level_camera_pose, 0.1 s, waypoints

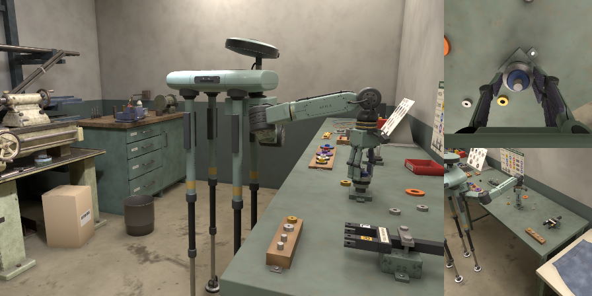R 462 299 1043, -1 100 0, -91 0 -41, 57. Base. Camera 1241, 0 20 98, 100 0 0
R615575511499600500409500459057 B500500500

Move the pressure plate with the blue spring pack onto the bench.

R615568511500600500409500459047
